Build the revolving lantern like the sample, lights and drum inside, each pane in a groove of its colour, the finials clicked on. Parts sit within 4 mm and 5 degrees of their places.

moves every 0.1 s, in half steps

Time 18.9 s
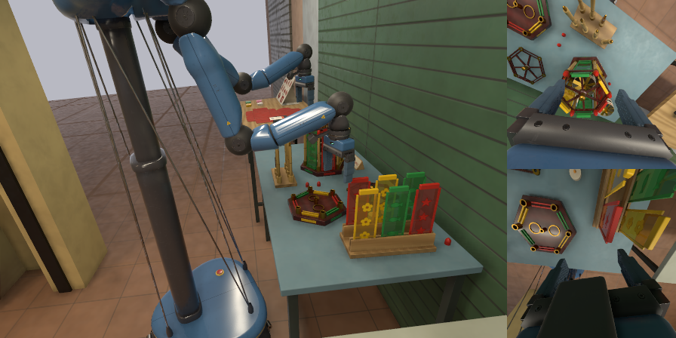C525 R558608458500600500538500408094e481571461 L554578599500600500462500592094e480545579

L500500500500500500460
R499494496499500496500 L493504506501504502460
R500486492499502488500 L483512515502510501460
R500478484499504480500 L468522529507516502500
R500468477499506471500 L454528539510524506500
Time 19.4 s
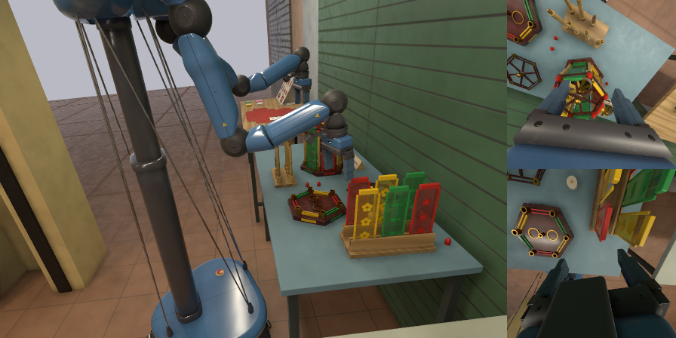C525 R558605456509600499537496407094e477572461 L550581603499600503468497595079e478547580

R502460475498508468500 L446532545508528508472
R501456473495508466500 L442532548508530508500
R501456473495508466500 L438530547510532508500
R501458473497508466500 L436528546510530508500
R500462475498506469500 L436524546509530510500
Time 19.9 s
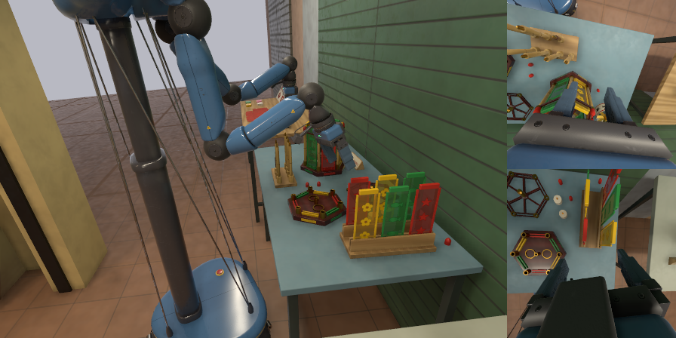C525 R558593448542591494525482405094e463574461 L532590617493599513500487599051e466556581

R499466480498504476500 L433522544509530512500
R499476488498504484500 L433520543509530512500
R500490494498502492500 L436518542509528510500
R501496498499502496500 L445514535506524509500
L459510525504518507500
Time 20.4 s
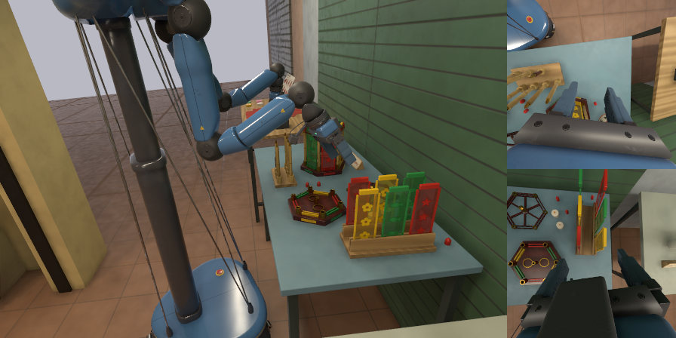C525 R558588446552585492521478405094e458574462 L515595628489597523527481594051e455563580

R500500500 L475506517503510505500
L489502507
hold
L499498498500500500500
hold
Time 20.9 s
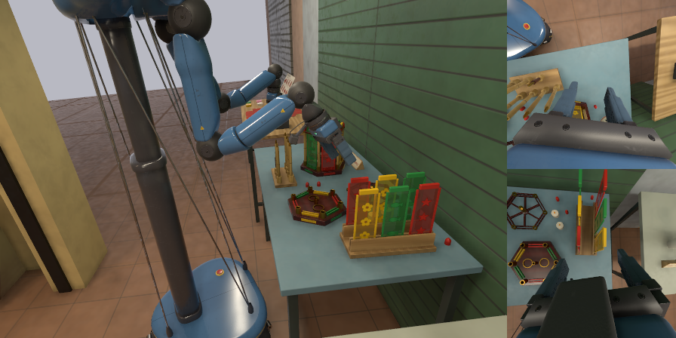C525 R558588446552585492521479405094e457574462 L513596629488596524530480593051e452564580

hold
hold
B500500498
B501501493
B502501485
B504502478
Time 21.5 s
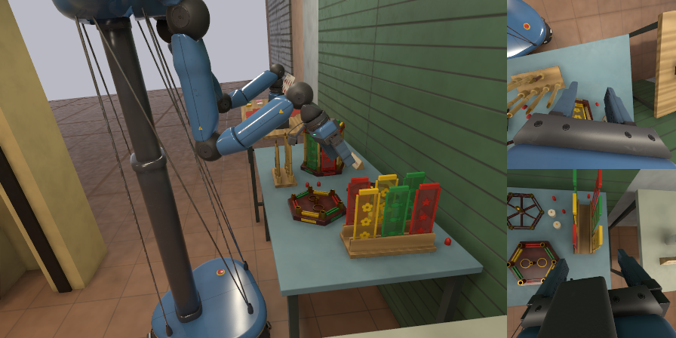C525 R557588442551585490518478404094e457574461 L517596626489596524533481592051e454564580

L502500499 B505502471
B505503464
B506504457
B507504451
B509504446
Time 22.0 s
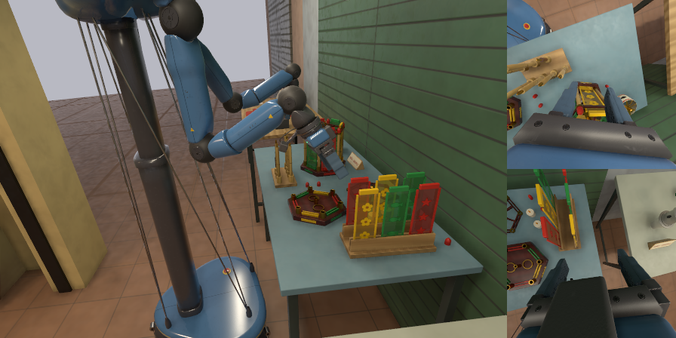C525 R549588426549585483504478402094e452574459 L536596614492596526546480587051e468564576

B509505441
B510505435
B510505431
B511505428
B512506425
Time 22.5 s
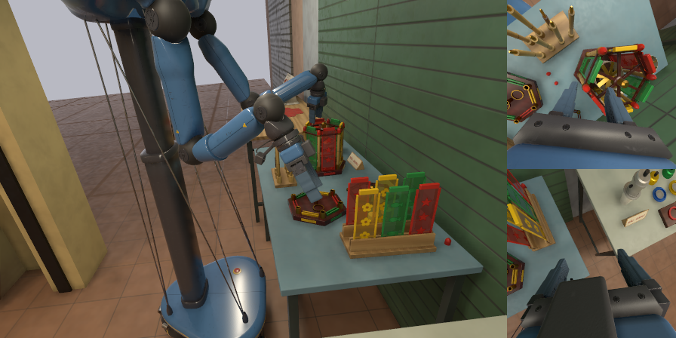C525 R527588397543585470477479405094e444574456 L567596581500596527568481571051e489564566

B512506421
B512506420
B512506419
B513507419
B513507418
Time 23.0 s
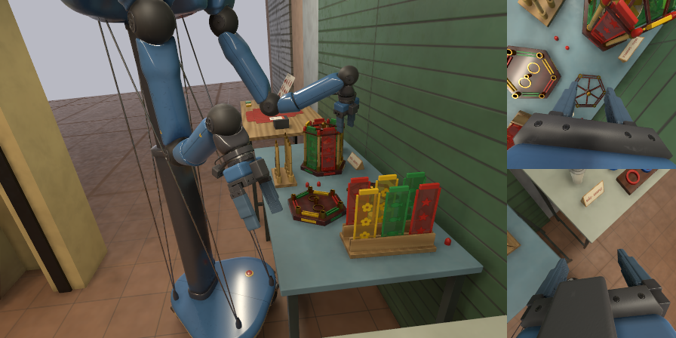C525 R498588376533585459451479415094e434574455 L588596542507596526585481549051e510564546

B512506419
B512505421
B512506423
B511506425
B511505428
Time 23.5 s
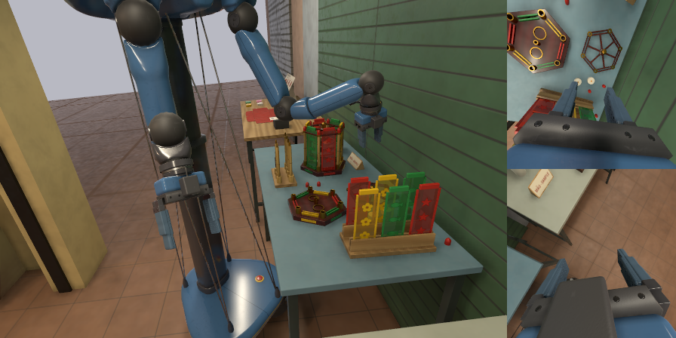C525 R458588362518585451426479436094e424574458 L596596490515596522596481518051e524564522

B510505433
B510505437
B509505442
B508504448
B506504454
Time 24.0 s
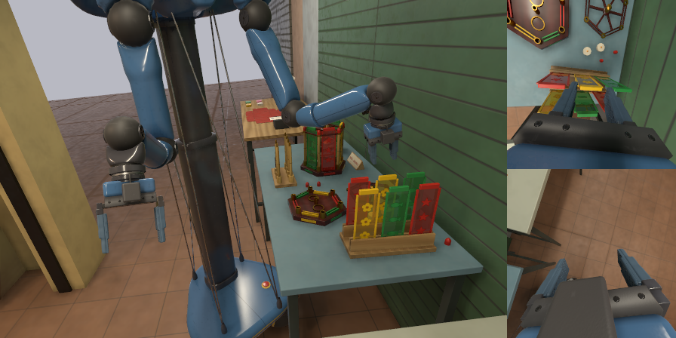C525 R429588361506585448414479454094e417574462 L593596454520596518598481496051e529564501

B506503460
B505503467
B504502473
B503502480
B502501488
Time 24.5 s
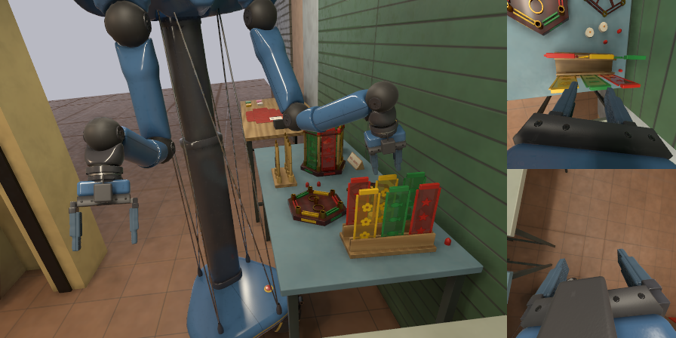C525 R415588363501585448409479464094e414574465 L588596437522596516597480485051e530564490

B501501495
hold
hold
hold
hold
hold
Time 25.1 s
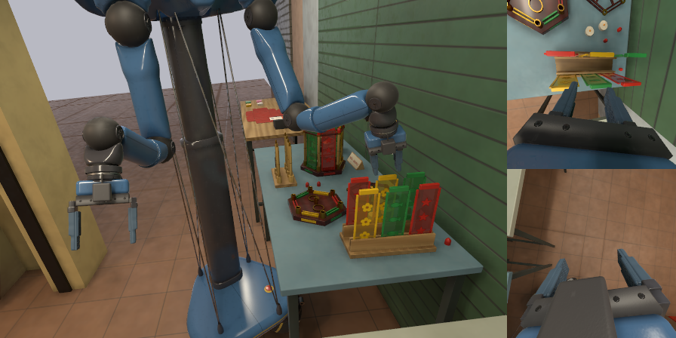C525 R414588363500585448409479465094e414574465 L588596437522596516597480485051e530564489

L506504515504508499500
L513508534506516498500
L521512550509522496500
L527518565511528495500
L529520573513532495500
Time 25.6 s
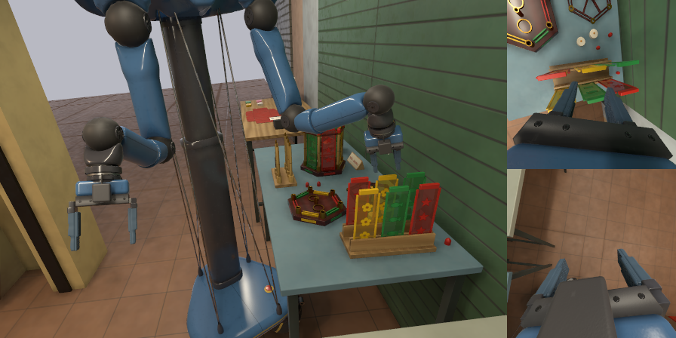C525 R414588363500585448409479465094e414574465 L591598445526595518593480471051e528567496

L529522573513534495500
L529526571513536495500
L527532570513536495500
L521538565513534495500
L517544558514534496500
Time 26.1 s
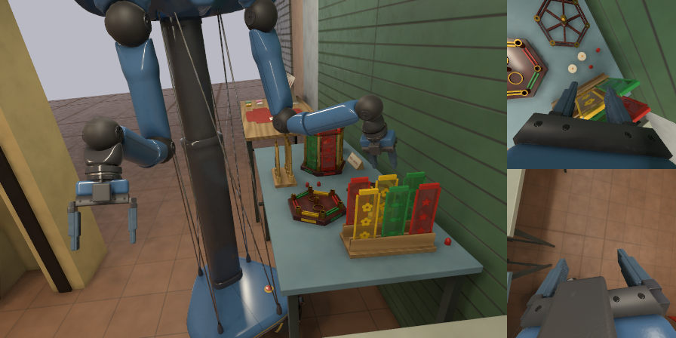C525 R414588363500585448409479465094e414574465 L599606465537591519577481440051e520572509

L515552550512534497500
L514560544512536497500
L516572537512536497500
L517582533512534497500
L518590528511534495500
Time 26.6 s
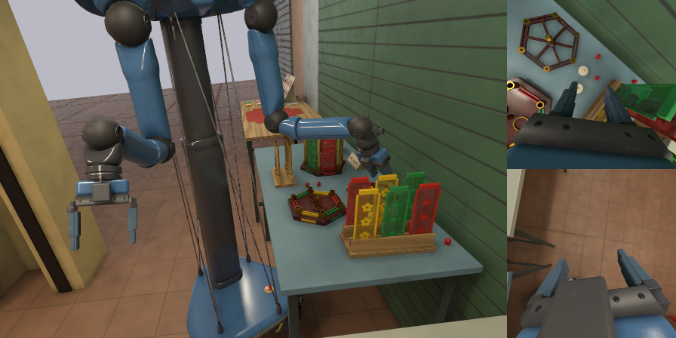C525 R414588363500585448409479465094e414574465 L604625478545588515550489414051e513573517

L521594525511534495500
L523596525511534495500
L525594523511534495500
L522582519509528496500
L517564516507522496500
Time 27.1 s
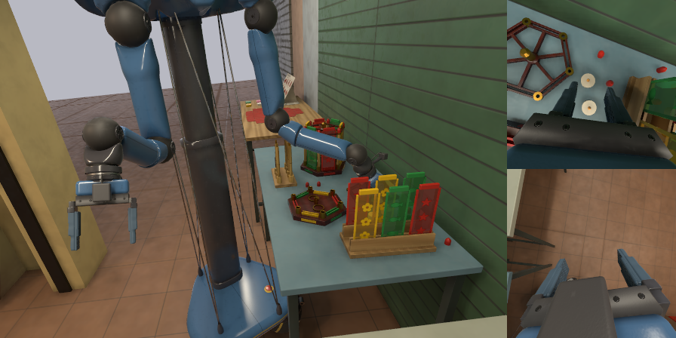C525 R414588363500585448409479465094e414574465 L610651485553585509520497402051e514573517

L511540510506514498500
L505518503504508499500
L502506501
hold
hold
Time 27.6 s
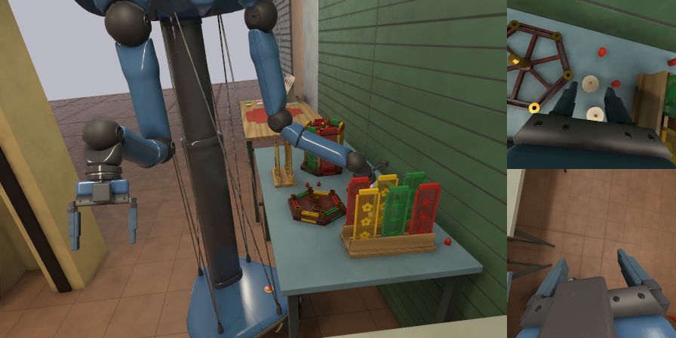C525 R414588363500585448409479465094e414574465 L612657487554584507513500401051e517573516

hold
hold
L509512504498498501500
L518522506
L522526505
L521528503
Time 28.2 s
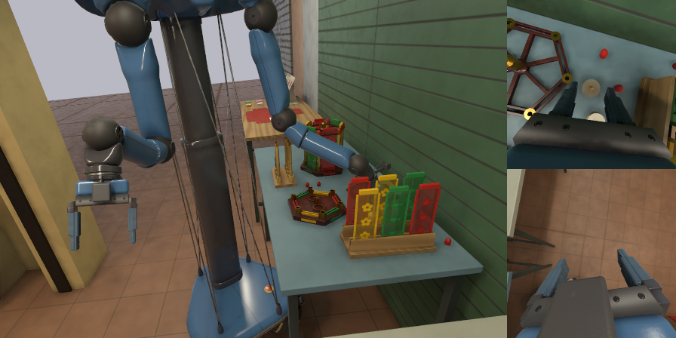C525 R414588363500585448409479465094e414574465 L615660487554584507514500401051e521572514

L517526502
L513520503
L506510500
hold
hold
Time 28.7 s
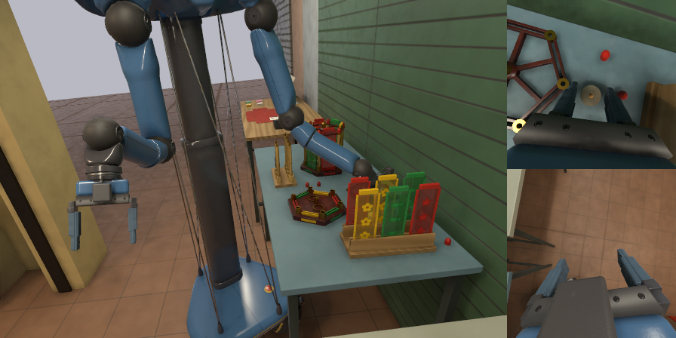C525 R414588363500585448409479465094e414574465 L618666488554584507514500401051e527571512

L498500501500500500481
hold
hold
hold
hold
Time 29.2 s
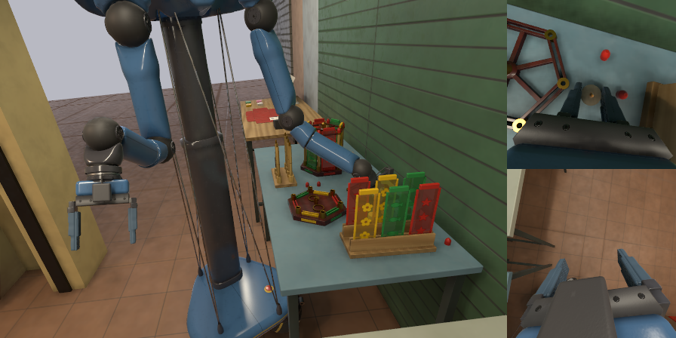C525 R414588363500585448409479465094e414574465 L618666488554584507514500401036e527571512

hold
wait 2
L500482500
L499466502500498500500
L487464507499488498500
L471468514501478498500
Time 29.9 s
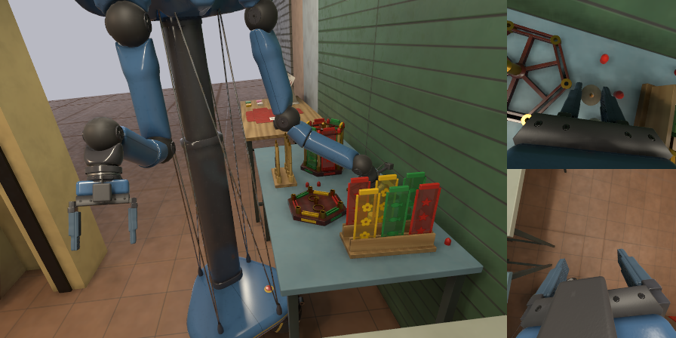C525 R414588363500585448409478465094e414574465 L618661488554584508515499401035e522572514

L446472524503470497500
L426476532503466497500
L415476537503464497500
L411474540502464499500
L407476541502464499500
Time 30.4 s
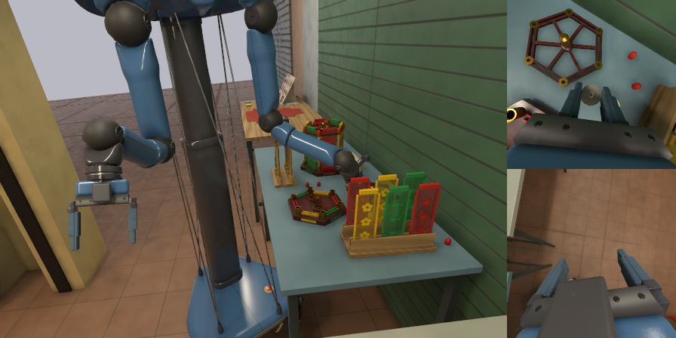C525 R414588363500585448409478465094e414574465 L599654496551582526544501410035e506574522

L405478539503464497500
L402480536503464497500
L401482534502466499500
L402486536500466500500
L402490538500466500500
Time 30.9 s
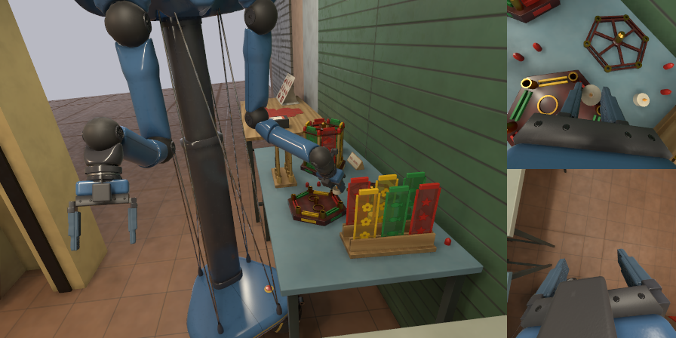C525 R414588363500585448409478465094e414574465 L573648506541581542571501430035e493572534

L405498541499466502500
L412506544495466503500
L436514533495472503500
L463522518494478502500
L484532508496486501500
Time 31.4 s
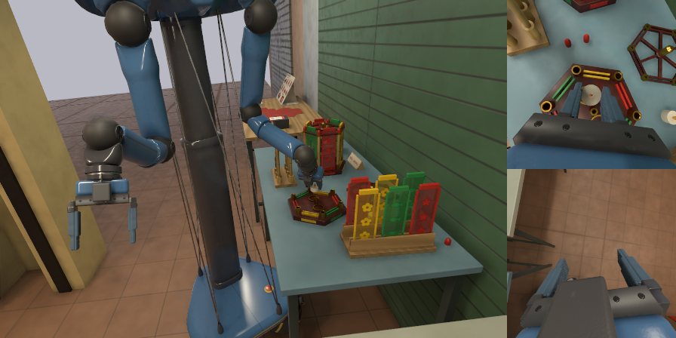C525 R414588363500585448409479465094e414574465 L550649516526583549589499455035e488570543

L494536502
L499528498
L500514500
L500504500
hold
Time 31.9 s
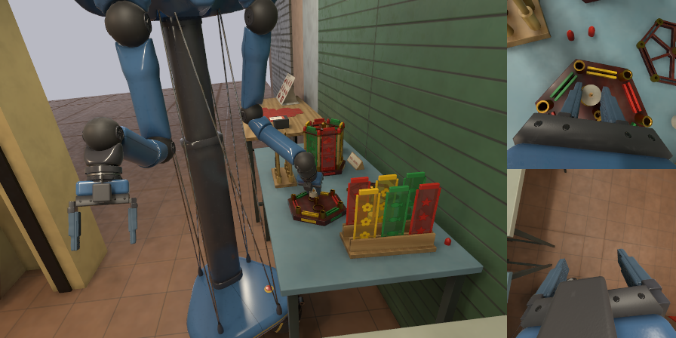C525 R414588363500585448409479465094e414574465 L550655516524584549590500457035e489570542

hold
hold
hold
L500502500
L500506500
L500510500499500502500
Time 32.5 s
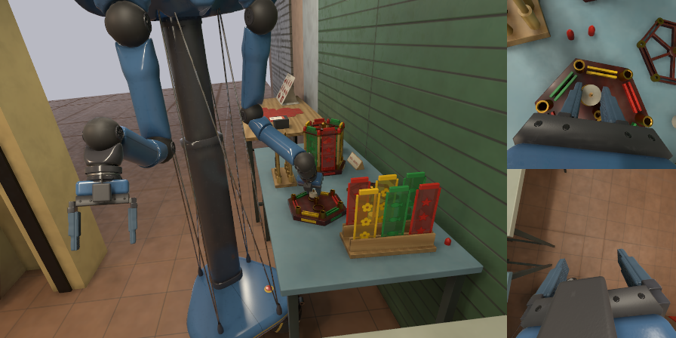C525 R414588363500585448409479465094e414574465 L550656516524584549590499457035e489570541

L500510500
L500510500
L500510500
L500512500
L500512500
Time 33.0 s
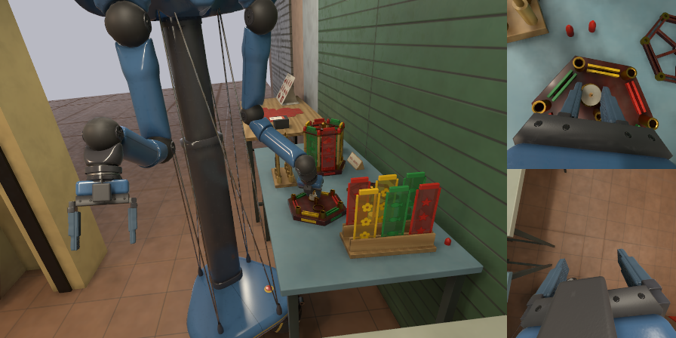C525 R414588363500585448409479465094e414574465 L550659516523584549590500457035e490571540

L500508500
hold
L500500500
hold
hold
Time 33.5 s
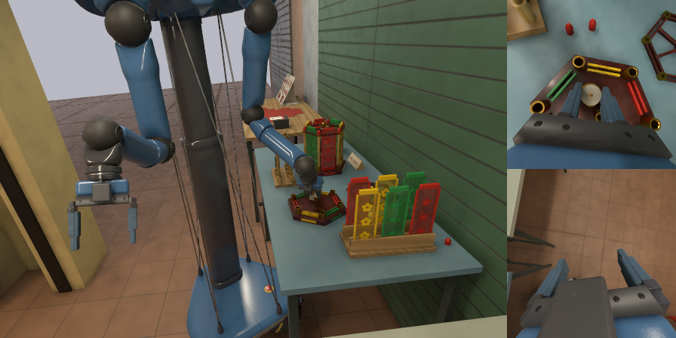C525 R414588363500585448409479465094e414574465 L550660516523584549590500457036e490571540

hold
hold
hold
L500500500500500500515
hold
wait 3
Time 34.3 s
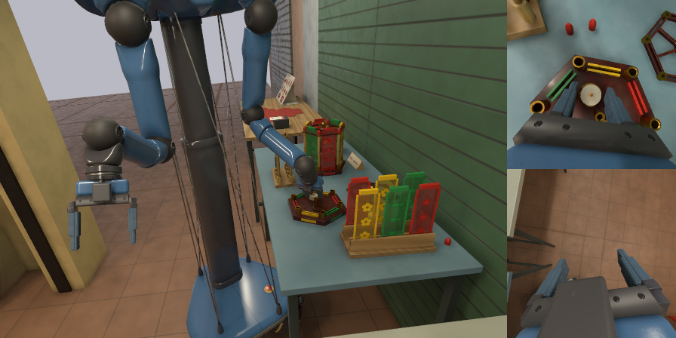C525 R414588363500585448409479465094e414574465 L550660516523584549590500457051e490571540

hold
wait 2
L496482491
L491466480
L488458476
L490458476500502500500
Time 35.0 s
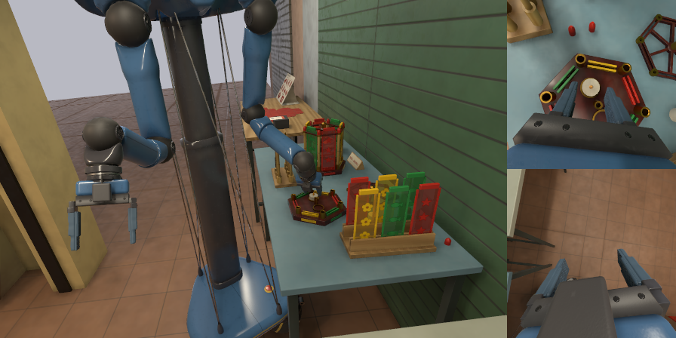C525 R414588363500585448409479465094e414574465 L548654512524584549590500456051e491571542

L502472477499512502500
L521488476497522505500
L541496468498530507500
L557500458496534509500
L564502454496534509500
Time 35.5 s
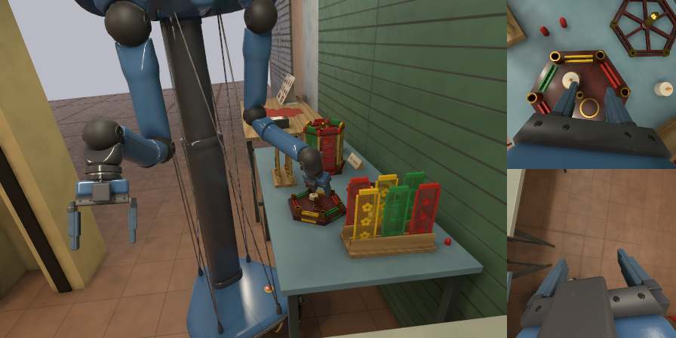C525 R414588363500585448409479465094e414574465 L557650503529587539576504435051e492571539

L568502453496534507500
L569502455494534508500
L569502457494534508500
L568504459493534506500
L566506462493534506500
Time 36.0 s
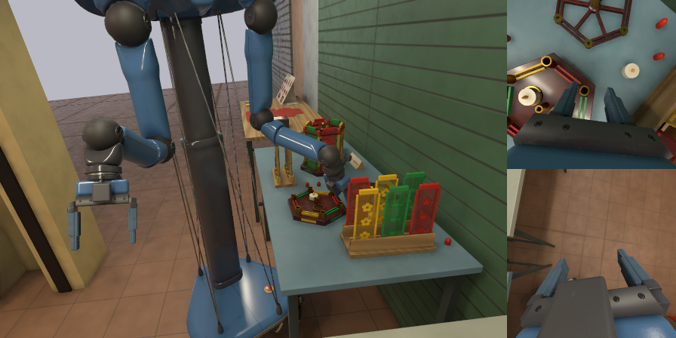C525 R414588363500585448409479465094e414574465 L577651491533591524551504414051e499574528

L565508464494534508500
L566510466494536508500
L564512467493534506500
L558514470493532506500
L548512477493526506500
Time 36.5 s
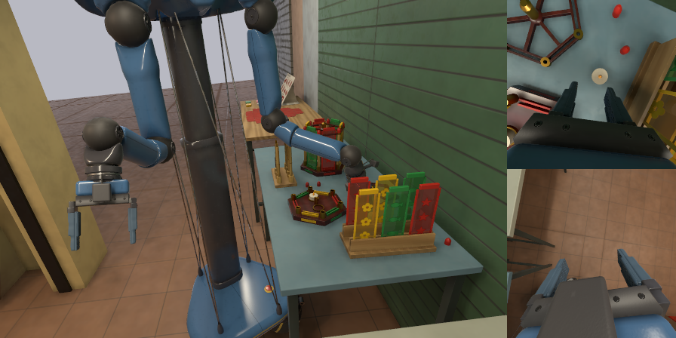C525 R414588363500585448409479465094e414574465 L594655482532594508521501402051e510574519

L537510482495520503500
L522506490496514501500
L509502496498506501500
hold
hold
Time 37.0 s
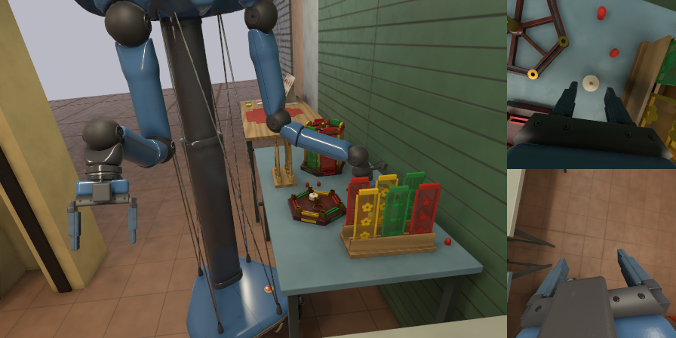C525 R414588363500585448409479465094e414574465 L598656480531595504513499401051e515573516

hold
L500500500
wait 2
L504514501
L509528504501502502500
L511536503
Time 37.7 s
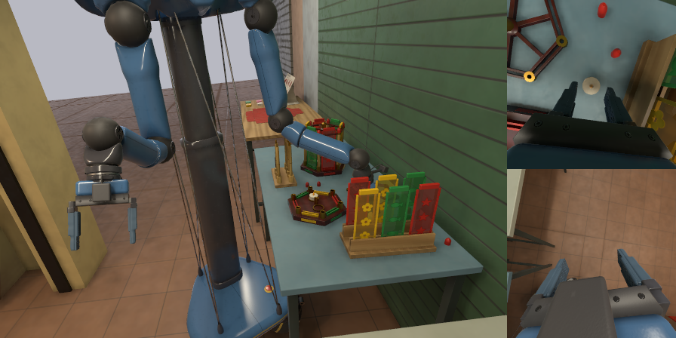C525 R414588363500585448409479465094e414574465 L599660480530595504513500401051e517573515

L513536501500500500500
L511530501
L507522502
L502512501
hold
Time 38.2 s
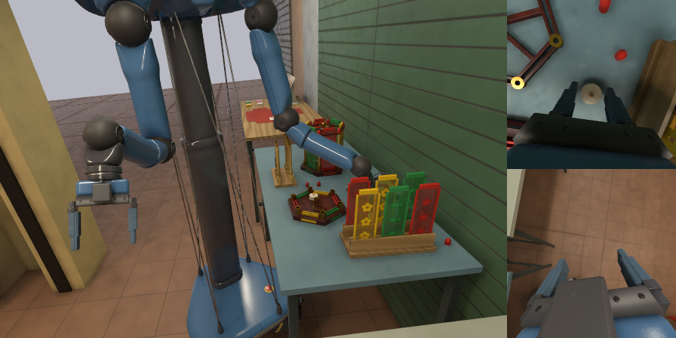C525 R414588363500585448409479465094e414574465 L602667480531595504513500401051e523572513

hold
L500500500500500500481
hold
hold
hold
hold
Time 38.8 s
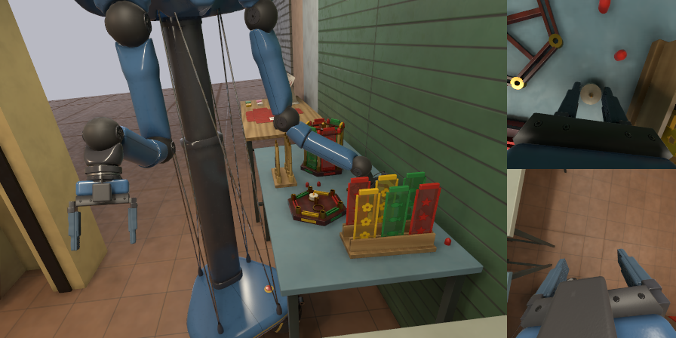C525 R414588363500585448409479465094e414574465 L602667480531595504513500401036e523572513

hold
hold
hold
L500480500
L498464501500498500500
L488466503500488500500
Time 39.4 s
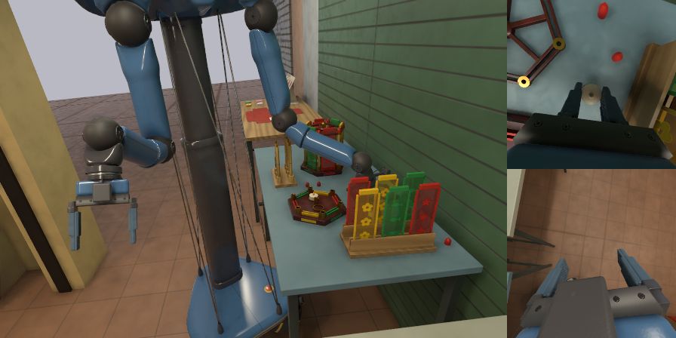C525 R414588363500585448409478465094e414574465 L601662480531595504515500401035e521572514

L474474505500476500500
L456476505500470500500
L437478506501468502500
L427478507500466500500
L423476508500464500500
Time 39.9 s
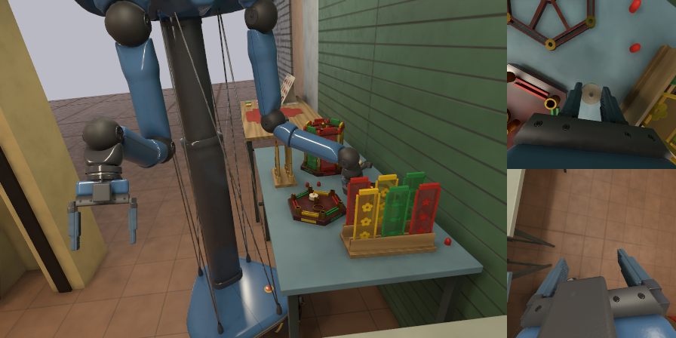C525 R414588363500585448409478465094e414574465 L588656482529595512540499408035e510574519

L423478508499464502500
L424480510499466502500
L424484516500466500500
L426488526500466500500
L431494535501464502500
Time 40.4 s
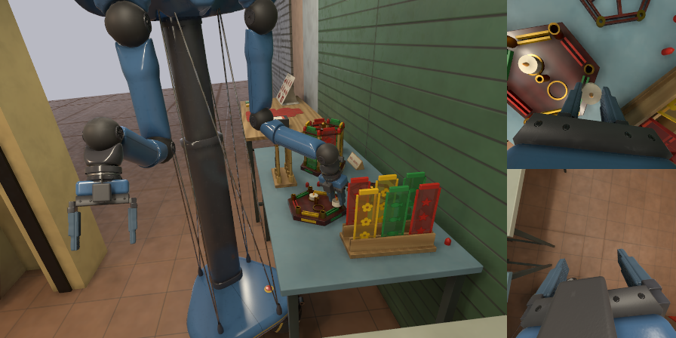C525 R414588363500585448409478465094e414574465 L565650487522595521571499429035e499573529

L434500540501464502500
L441502542501466502500
L448502538500468500500
L464502528502472499500
L479504516502478499500
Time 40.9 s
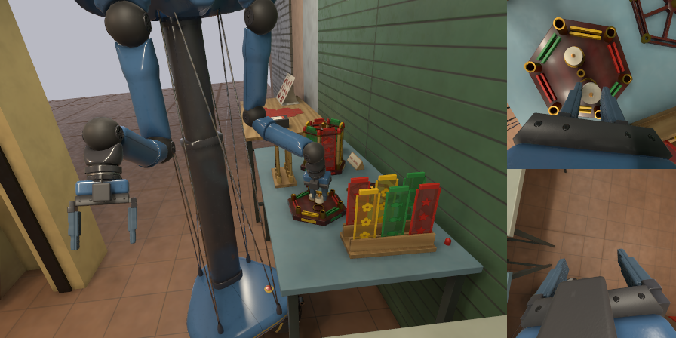C525 R414588363500585448409479465094e414574465 L551651496515595527588499453035e492572538

L491518506501488502500
L499532502
L502526499500500500500
L502512499
L500504500
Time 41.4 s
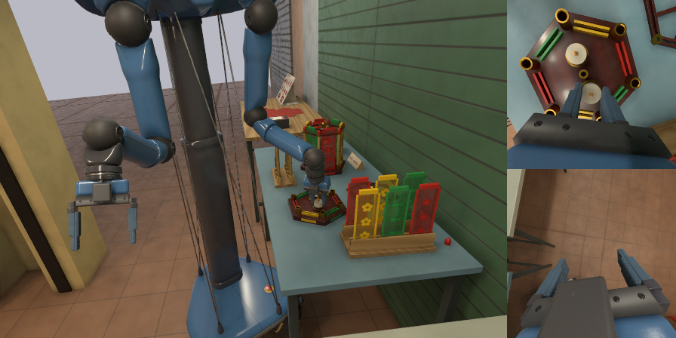C525 R414588363500585448409479465094e414574465 L551656497513595528590500456035e493572536

hold
hold
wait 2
L500502500
L499506498
L499508498
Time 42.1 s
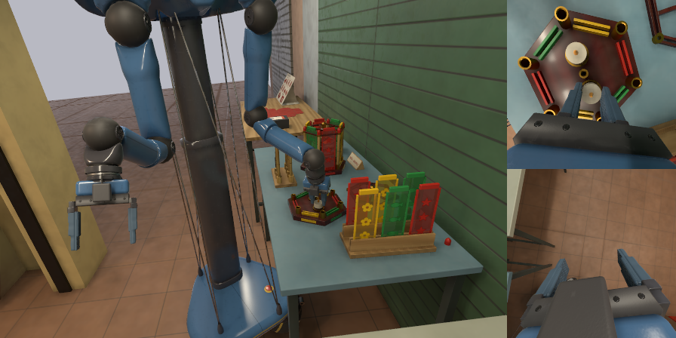C525 R414588363500585448409479465094e414574465 L551657496514595528590500456035e493572536

L498508501
L500508500
L500510500
L500510500
L500508500
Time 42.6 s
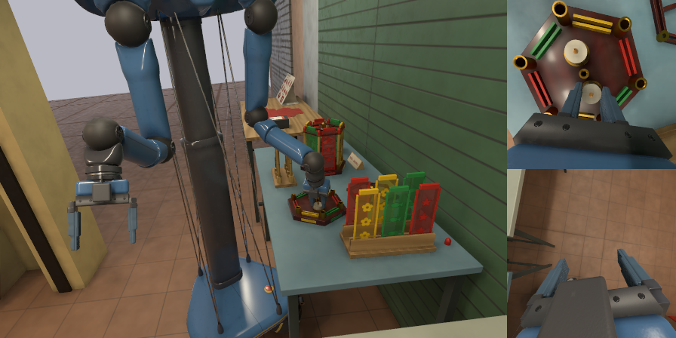C525 R414588363500585448409479465094e414574465 L551660497513595528590500456035e494572535

L500506500
L500504500
L500500500
hold
hold
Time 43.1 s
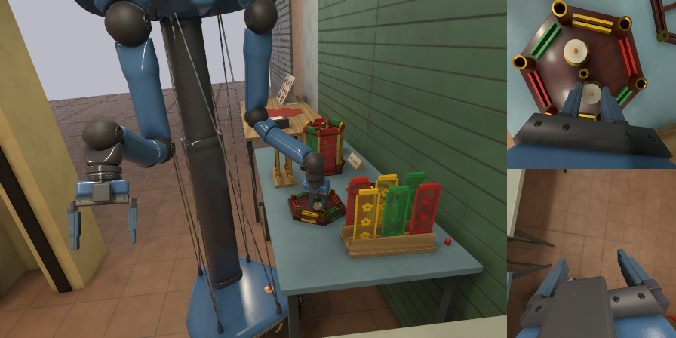C525 R414588363500585448409479465094e414574465 L551660497513595528590500456035e494572535

hold
hold
hold
L500500500500500500516
hold
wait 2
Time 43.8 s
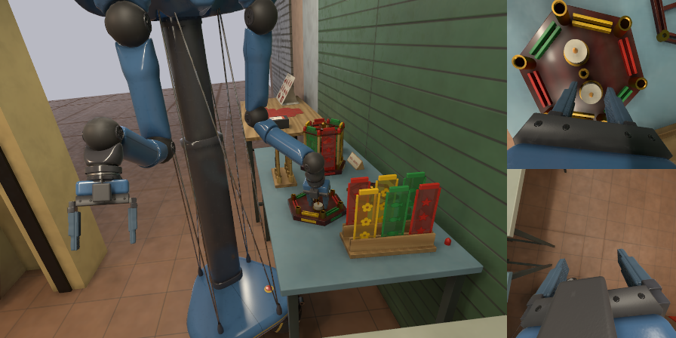C525 R414588363500585448409479465094e414574465 L551660496514595528590500456051e494572535

hold
hold
L498480494
L495460489500500500477
L492450486
L490446486498496499500
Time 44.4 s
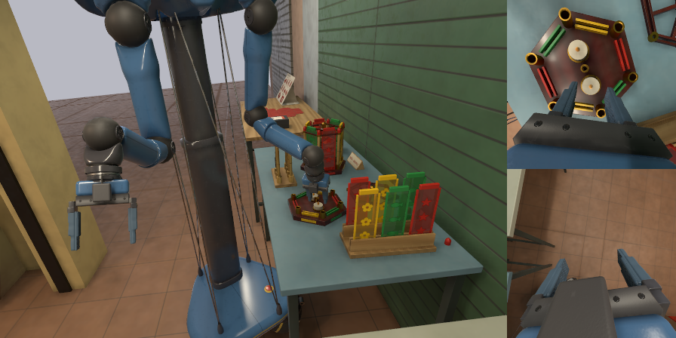C525 R414588363500585448409478465094e414574465 L550653494514595527590500456051e493572537

L481434484491490498500
L473422484485482500500
L462414489483478498500
L453410494481476499500
L450412497481476499500
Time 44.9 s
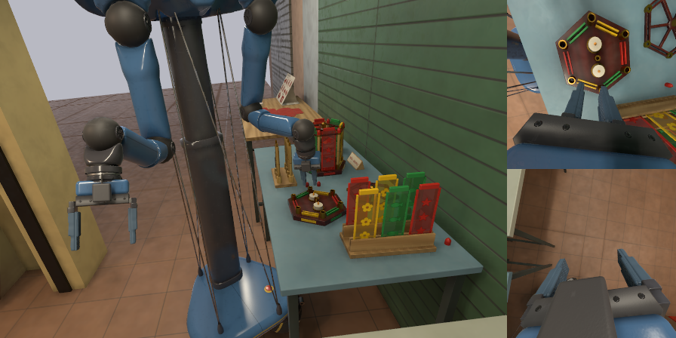C525 R414588363500585448409479465094e414574465 L540628491512598515596492475028e488569547

L452416498481478499500
L460432498485482500500
L471450499490486501500
L485474500494492500500
hold
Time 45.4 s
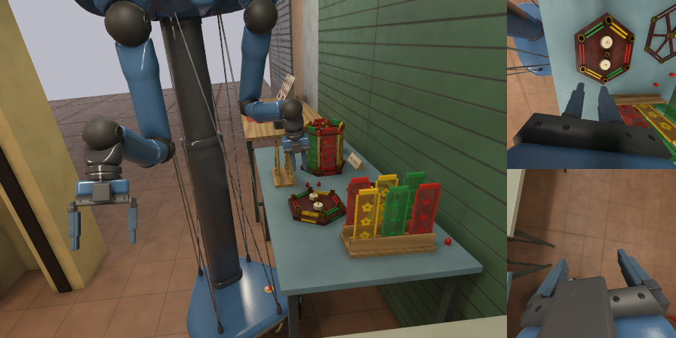C525 R414588363500585448409479465094e414574465 L532615491512599506599489488028e486565557

hold
hold
hold
B498502502
B490506507
B480512515
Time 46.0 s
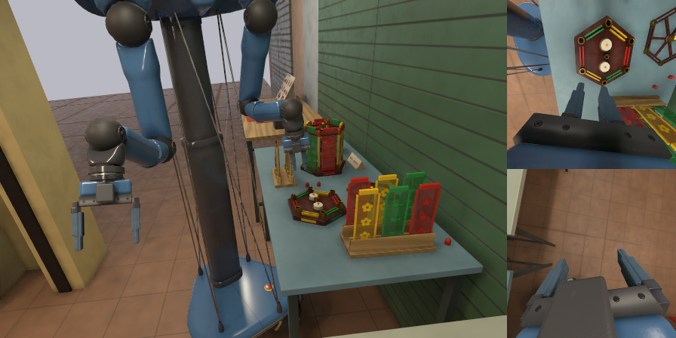C525 R417589364501586448410479463094e414574467 L532615494511599507599489489028e486565559

B471518522
L499498513 B464522527
B460524530
B460524530
B463522528
